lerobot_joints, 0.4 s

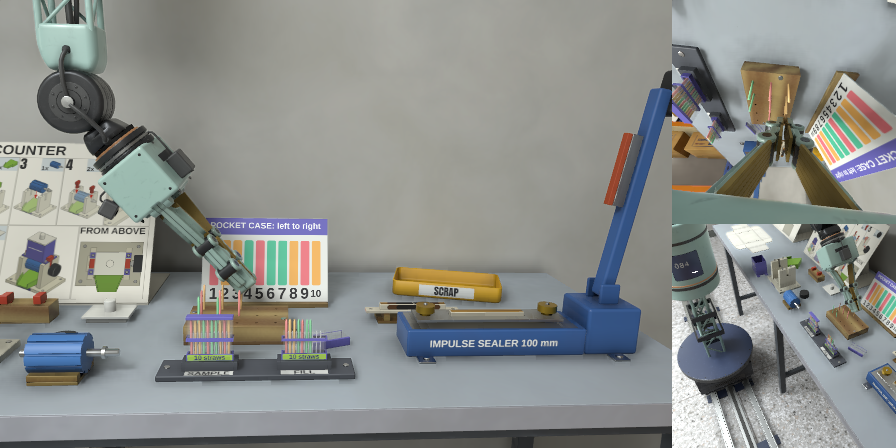R joints -52 57 121 47 -39 6, 636 517 81, 64 7 -76, 1 100 9, 3. Torso joints 259. Camera 698 -339 332, 10 98 -19, 100 -9 3
{"j1.pos": -51.8, "j2.pos": 56.6, "j3.pos": 121.4, "j4.pos": 47.5, "j5.pos": -38.9, "j6.pos": 6.0, "grip.pos": 2, "t1.pos": 259.3}

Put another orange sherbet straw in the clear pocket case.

{"j1.pos": -52.8, "j2.pos": 56.7, "j3.pos": 119.5, "j4.pos": 55.3, "j5.pos": -37.8, "j6.pos": -2.8, "grip.pos": 2, "t1.pos": 259.3}
